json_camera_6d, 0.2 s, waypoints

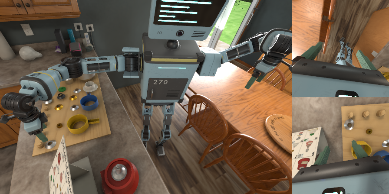R -487 172 651, -6 73 68, -52 -60 60, 70. L 572 -74 722, -6 72 69, -84 34 -43, 110. Base. Camera 797, 6 -72 -69
{"right": {"position": [-0.487, 0.172, 0.651], "rotation": [-0.852, 0.319, -0.416, -0.521, -0.604, 0.603], "gripper": 0.070}, "left": {"position": [0.572, -0.074, 0.722], "rotation": [0.544, 0.600, -0.587, -0.837, 0.340, -0.428], "gripper": 0.110}, "base": [0.000, 0.000, 0.000]}

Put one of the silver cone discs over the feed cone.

{"right": {"position": [-0.523, 0.202, 0.695], "rotation": [-0.878, 0.286, -0.384, -0.476, -0.620, 0.624], "gripper": 0.070}, "left": {"position": [0.571, -0.074, 0.722], "rotation": [0.534, 0.604, -0.592, -0.844, 0.336, -0.419], "gripper": 0.110}, "base": [0.000, 0.000, 0.001]}
